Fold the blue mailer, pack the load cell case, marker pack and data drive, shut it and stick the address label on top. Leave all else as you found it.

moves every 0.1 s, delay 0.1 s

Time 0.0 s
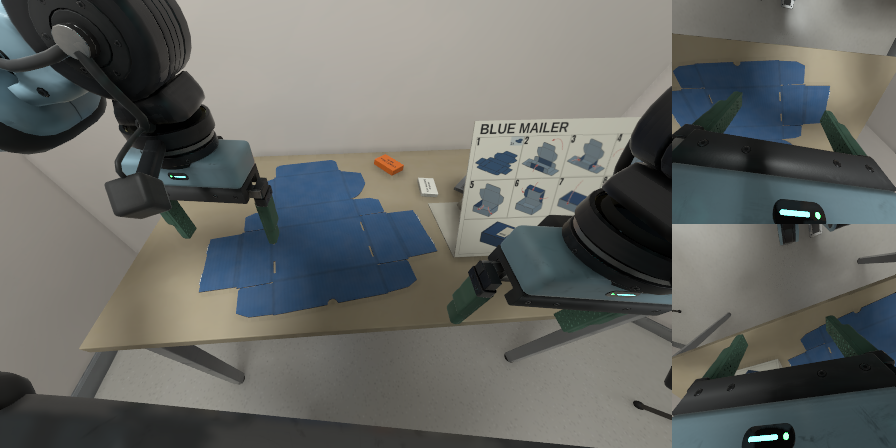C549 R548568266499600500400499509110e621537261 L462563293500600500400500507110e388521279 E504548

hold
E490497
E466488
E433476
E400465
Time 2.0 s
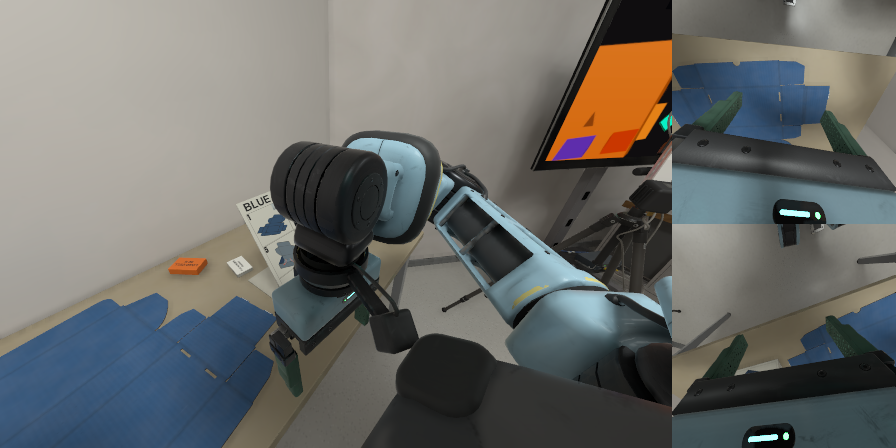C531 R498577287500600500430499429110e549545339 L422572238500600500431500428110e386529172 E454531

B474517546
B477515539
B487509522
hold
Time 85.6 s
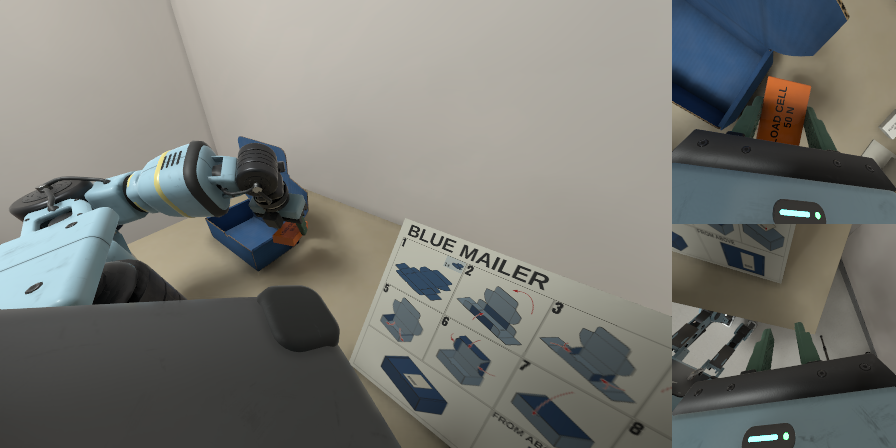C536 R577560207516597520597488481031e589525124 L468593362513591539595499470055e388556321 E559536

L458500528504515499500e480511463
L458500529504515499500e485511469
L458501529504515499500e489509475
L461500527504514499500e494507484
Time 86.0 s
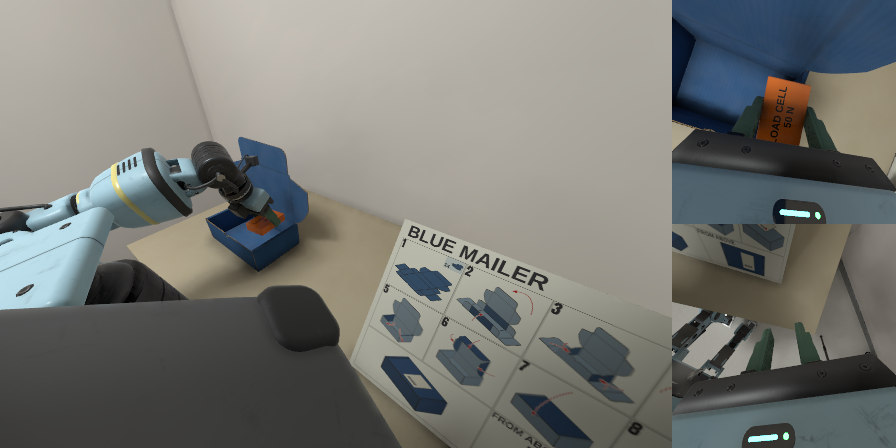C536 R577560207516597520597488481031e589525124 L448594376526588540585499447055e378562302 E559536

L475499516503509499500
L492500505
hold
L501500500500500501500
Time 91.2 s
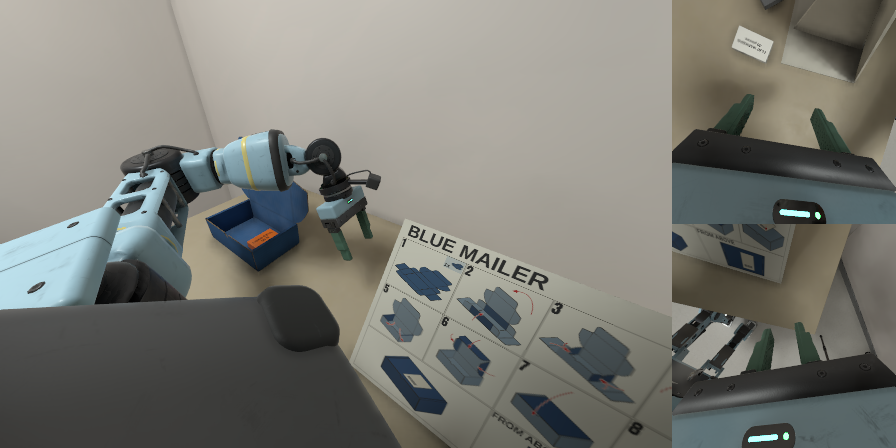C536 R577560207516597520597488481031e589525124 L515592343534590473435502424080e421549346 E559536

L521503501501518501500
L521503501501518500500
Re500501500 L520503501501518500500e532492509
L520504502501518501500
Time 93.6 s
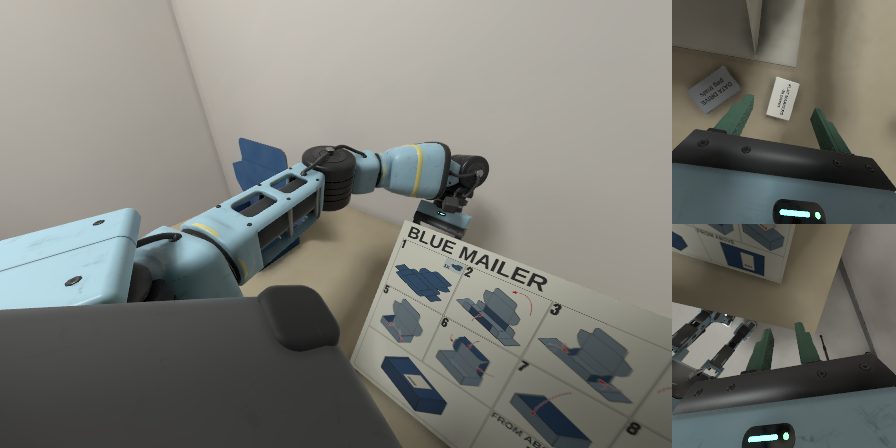C536 R577561207516597520597488481031e589525124 L553603344467589468430499571080e497549341 E559536

L494531493
L494522495
hold
hold
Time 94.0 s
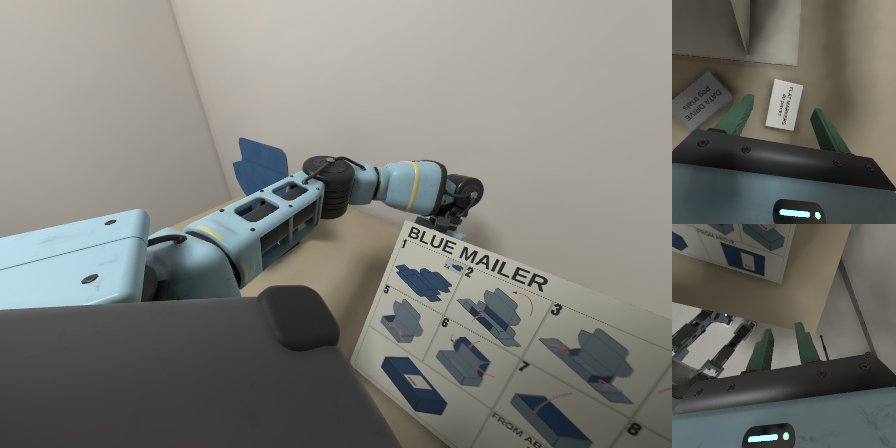C536 R577561207516597520597488481031e589525124 L551612342467589469431500572080e495553341 E559536

hold
L498509498
L495518496
L494520496500501500500
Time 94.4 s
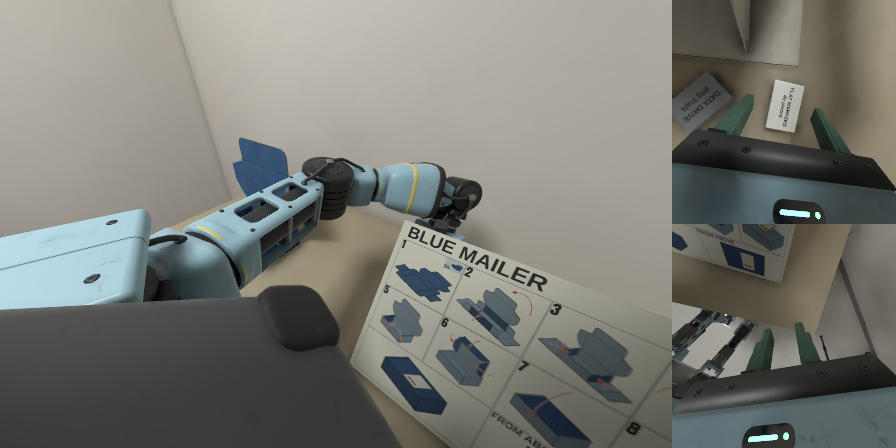C536 R577561207516597520597488481031e589525124 L550614341467589469431500572080e495553342 E559536

L495517496
L496513497
L497510497
L499506498
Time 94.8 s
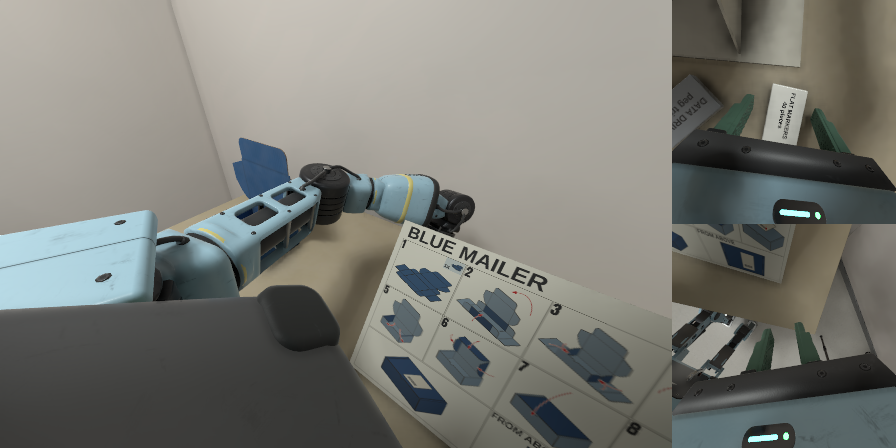C536 R577561207516597520597488481031e589525124 L548622340467589469431500573080e493557343 E559536

hold
L500500500
L500500500500500500460
L500500500500500500460
L500500500500500500460
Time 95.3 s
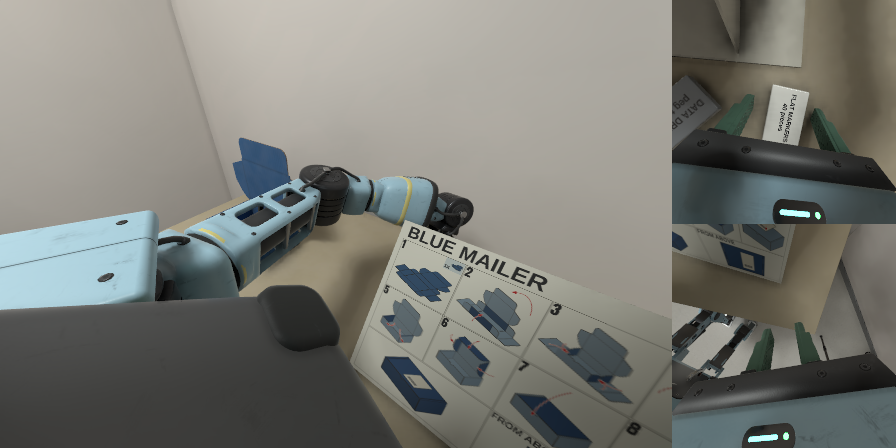C536 R577561207516597520597488481031e589525124 L548622340467589469431500573073e492558343 E559536

L500500500500500500460
L500500500500500500490
L500500500500500500490
L500498500500500500490
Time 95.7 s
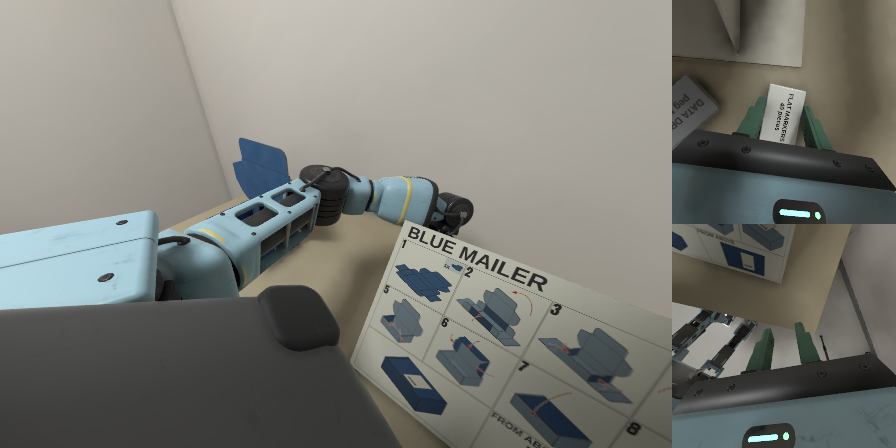C536 R577561207516597520597488481031e589525124 L548622340467589469431500573048e493558343 E559536

L500493500500500500490e500494502
L500488500e499491502
L500491500
hold
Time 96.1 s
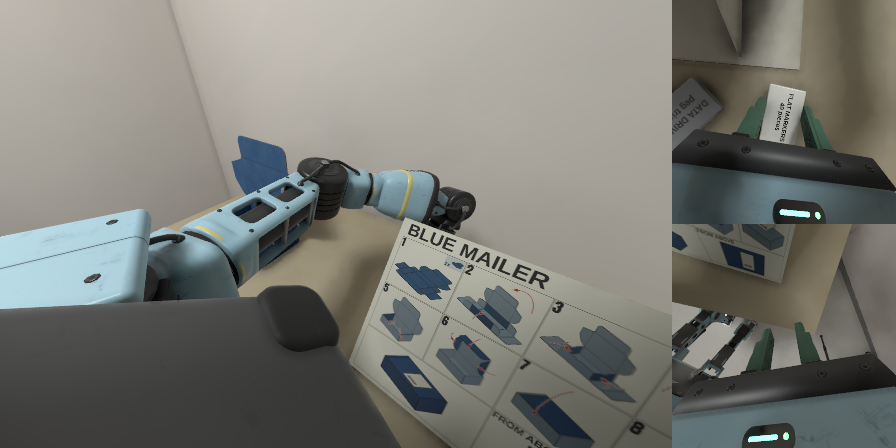C536 R577560207516597520597488481031e589525124 L548618339467589469432500573048e492555343 E559536

hold
L500500500
L500496500
L499480501
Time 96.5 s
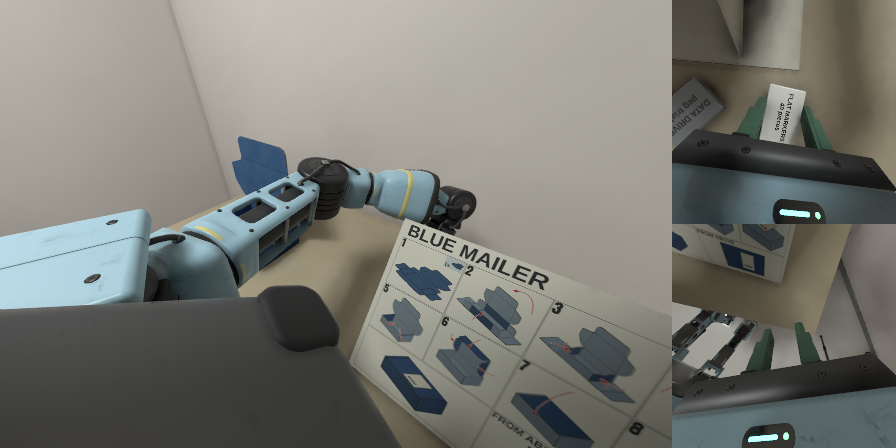C536 R577560207516597520597488481031e589525124 L548618339467589469432500573048e492554343 E559536

L498465501500498500500
L495467502500492500500
L492478503500486500500
L489485505501482500500
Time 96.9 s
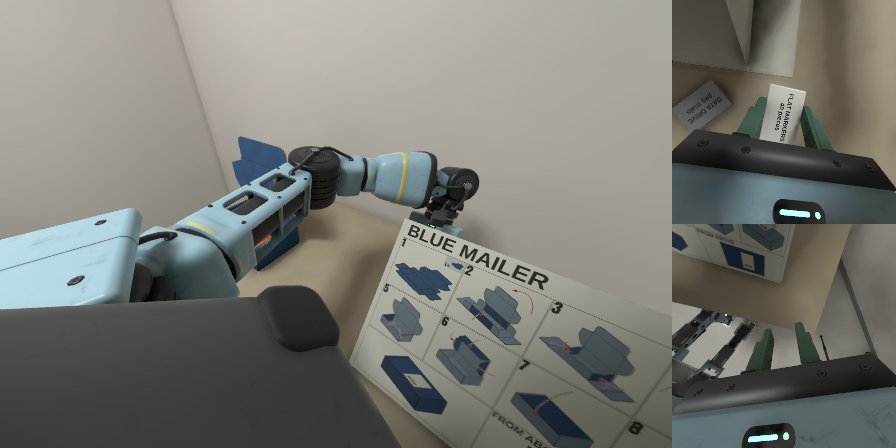C536 R577560207516597520597488481031e589525124 L546605340471589466424500565048e487549346 E559536

L488488505501481499500
L488489504500482499500
L487489503500482500500e473492507
L487490503501482500500
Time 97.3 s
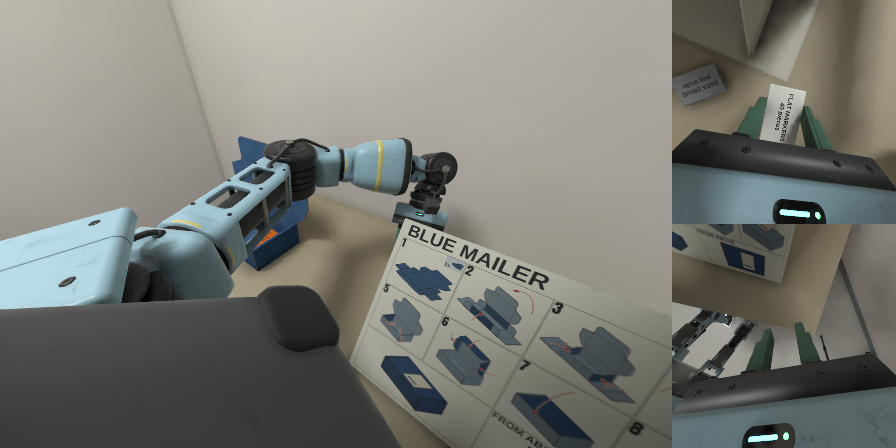C536 R577560207516597520597488481031e589525124 L541600342481590461410500544048e478547349 E559536

L485491502501482499500
L484492501500482499500
L483492500499481500500
L481494499499482500500
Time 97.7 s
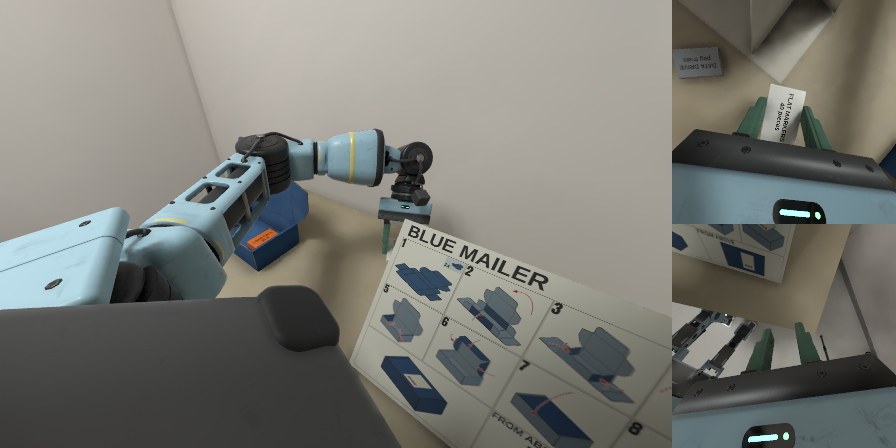C536 R577560207516597520597488481031e589525124 L534596343493591458402500517048e465545352 E559536

L480494499499482500500
L480494498499482500500
L480495498500482499500
L480495498500482499500
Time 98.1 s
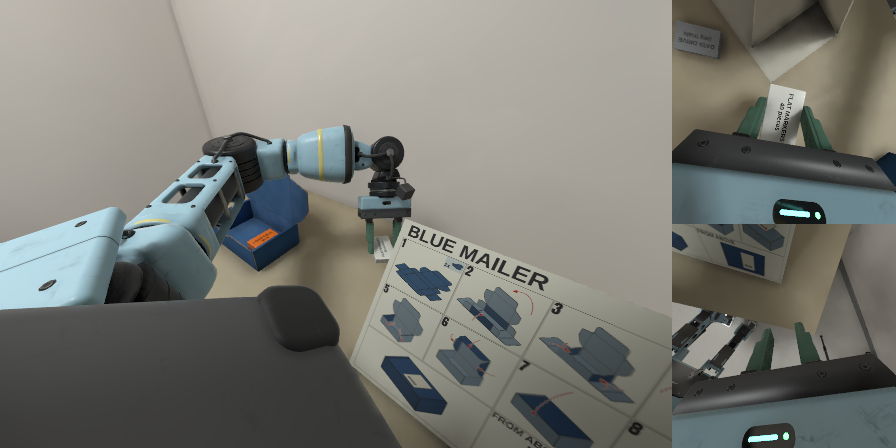C536 R577560207516597520597488481031e589525124 L525594342507590457401501486048e446546352 E559536

L479495497499482500500
L479495497499482500500
L480495498499482500500
L480495498499482500500
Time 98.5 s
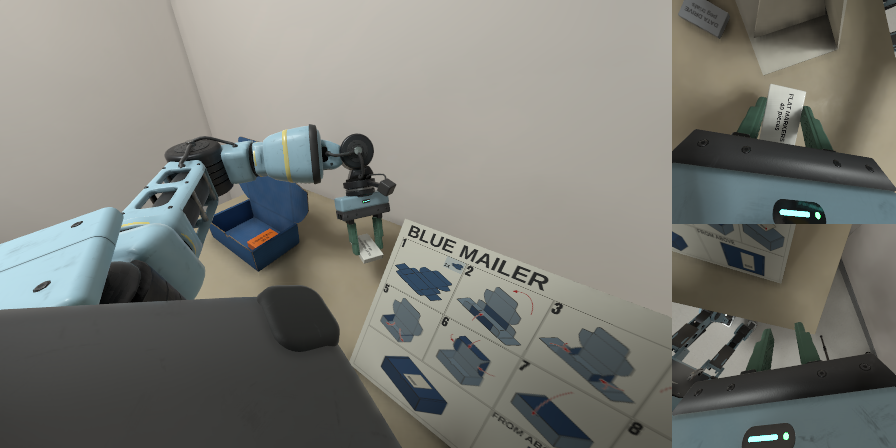C536 R577560207516597520597488481031e589525124 L517592341517590460407501462048e434547350 E559536

L479495498499482500500
L479495498500482500500
L479495497500482500500
L480495497499482500500
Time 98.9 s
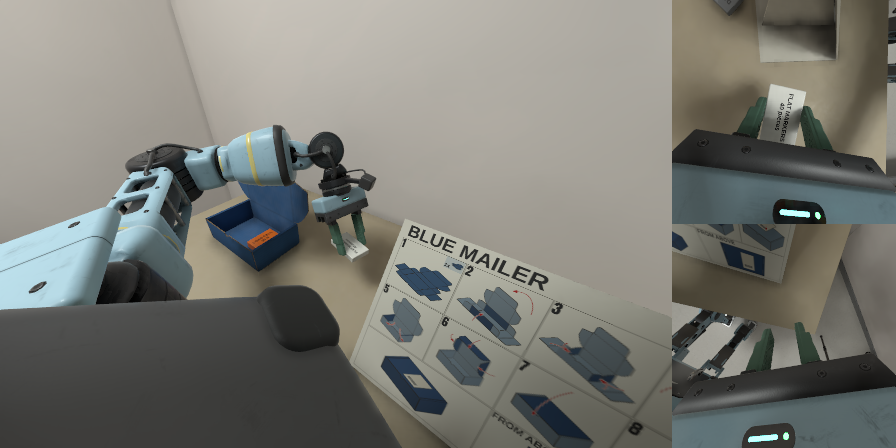C536 R577560207516597520597488481031e589525124 L506590340529590467424501435048e416550343 E559536

L480495498499482500500e471509482
L479495499500482499500e472510481
L478496500500482500500e473512479
L477497503499482500500
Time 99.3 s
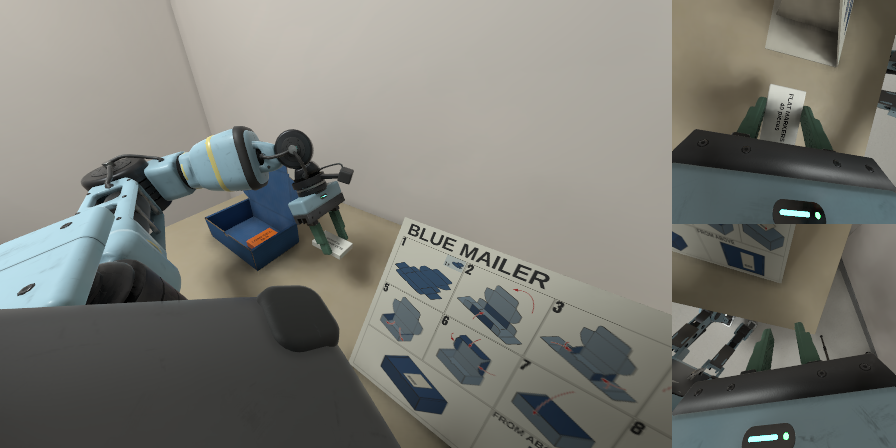C536 R577560207516597520597488481031e589525124 L497587339538589476445501417048e403554335 E559536

L477498506499483500500
L475499510500483500500
L473499514500482500500
L471501518500482500500
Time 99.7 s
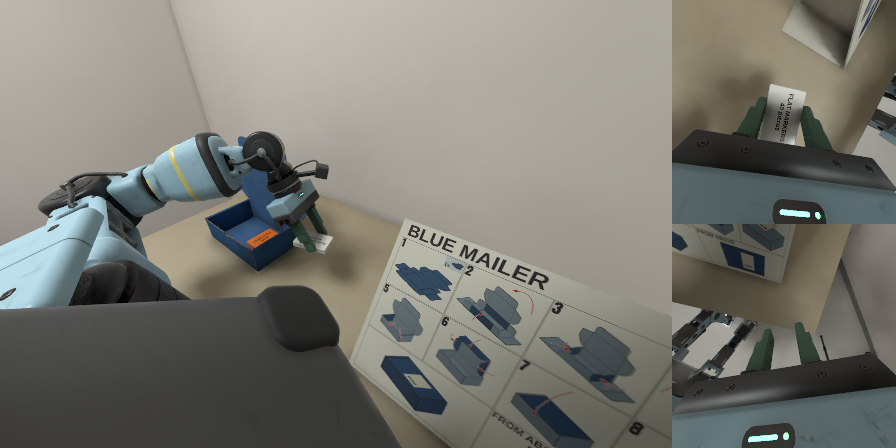C536 R577560207516597520597488481031e589525124 L487587342543589485466500406048e395557328 E559536

L469503521500482501500e481509476
L468503524500481501500
L468503525500481500500
L468503526500482500500
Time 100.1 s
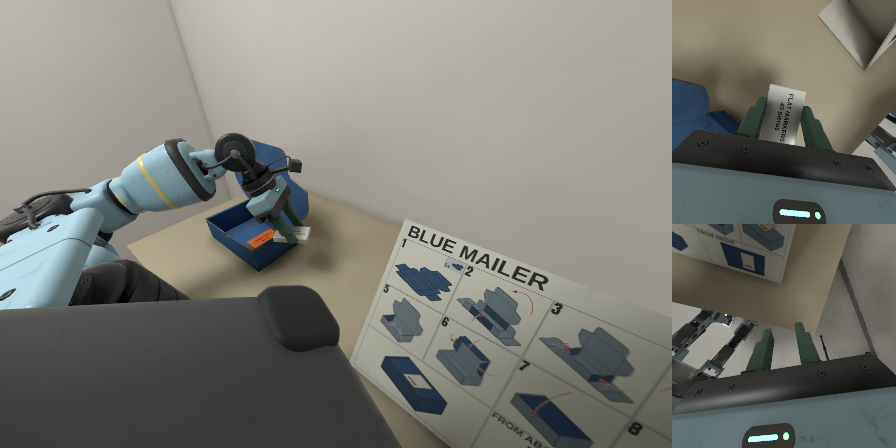C536 R577560207516597520597488481031e589525124 L474588352545589497493500400048e387560318 E559536

L468503526501482500500e490505482
L467504527501482500500e491505483
L467504527500482500500e492502485
L468503526500482501500e493501487
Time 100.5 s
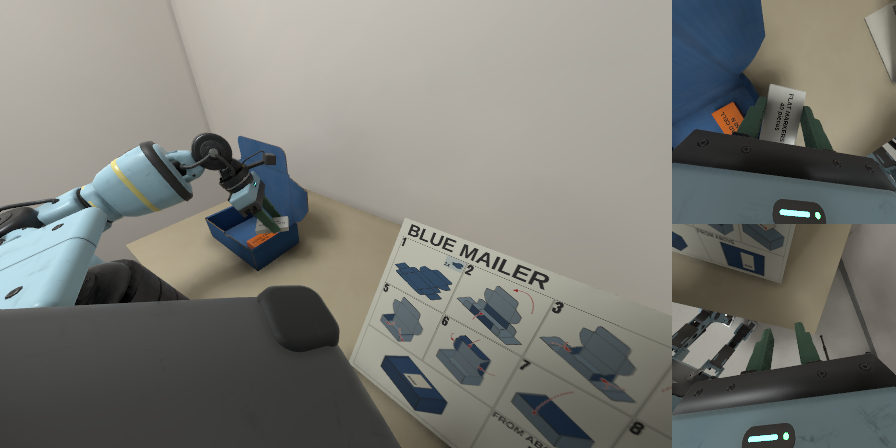C536 R577560207516597520597488481031e589525124 L459589363545589509521500402048e381562309 E559536

L468504526501481501500e494502488
L468504526500482500500e495501490
L467503526500482500500e496500492
L468503526501482501500e498498496
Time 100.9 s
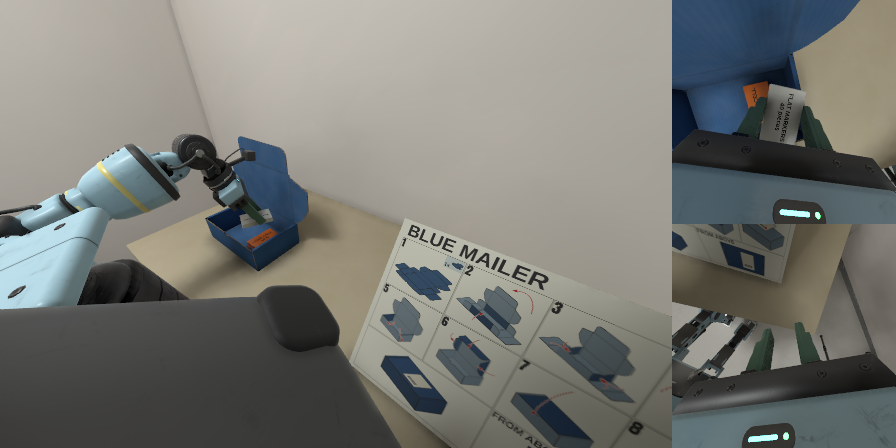C536 R577560207516597520597488481031e589525124 L445591375541589521547499412048e379562304 E559536

L468504526500481501500e499499498
L468504526500481500500e499500498
L469505525501483500500e500500500
L476513523501486500500
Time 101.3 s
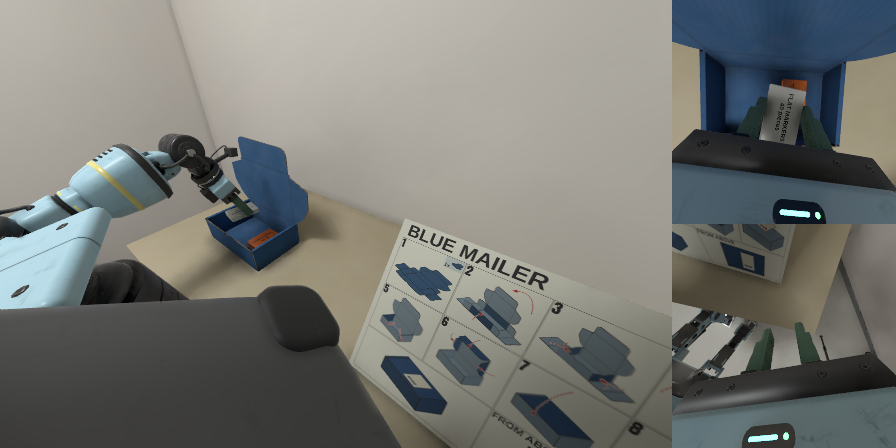C536 R577560207516597520597488481031e589525124 L431593386533589531570500428048e378562303 E559536

L486522521500489500500
L497533517500494501500
L505541513e505509507
L506541508e505512506
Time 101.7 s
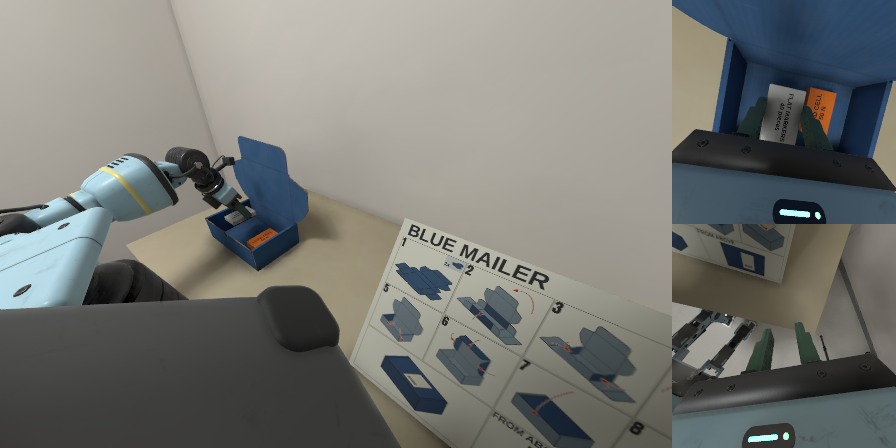C536 R577560207516597520597488481031e589525124 L426605394528589535579500438048e379562305 E559536

L504537505e503510502
L502528502
L502517501
L501508499
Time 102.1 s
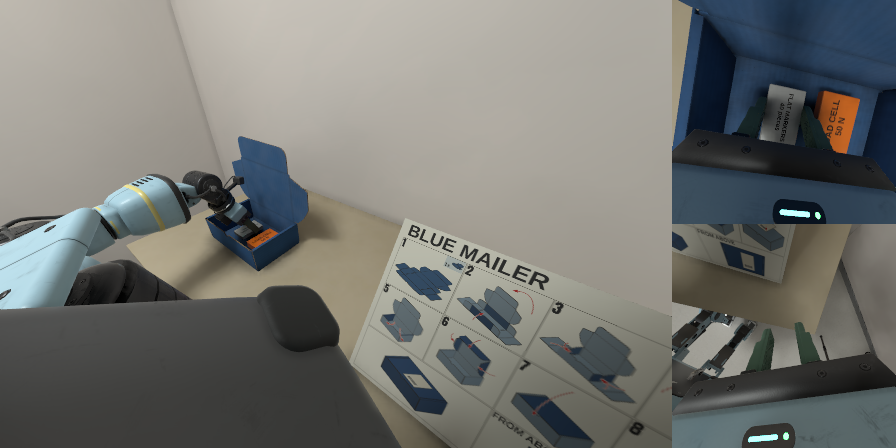C536 R577560207516597520597488481031e589525124 L428619397528589535579500438048e381566307 E559536

L500502499
hold
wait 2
L500501500500500499515
hold
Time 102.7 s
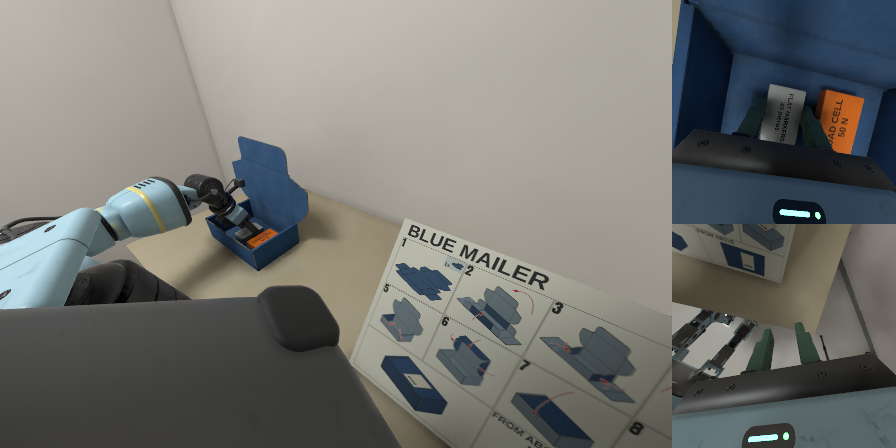C536 R577560207516597520597488481031e589525124 L428620396528589536579500438048e381566307 E559536

hold
hold
L500497500
L499479498
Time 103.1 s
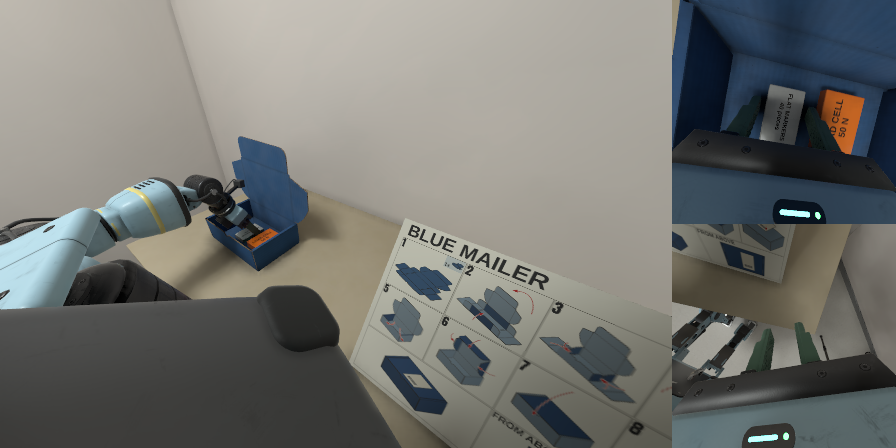C536 R577560207516597520597488481031e589525124 L428621396528589536579500438063e381567307 E559536

L497460496e496493495
L495452493e496492495
L495454489500500500540e495491493
L503462483500504500540e496492494
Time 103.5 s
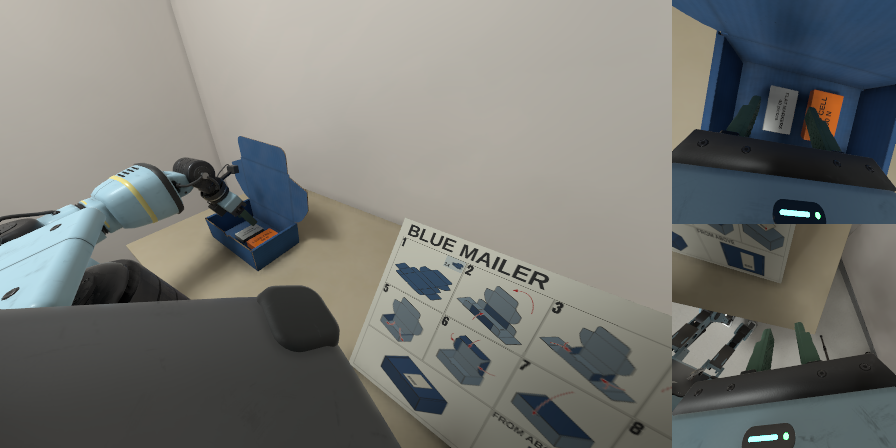C536 R577560207516597520597488481031e589525124 L426604394528589536579500438063e379563304 E559536

L514470478500509500540e497495495
L526479473500514500530e498498496
L534486468500517499500e499501497
L537488467500518499500e499501498
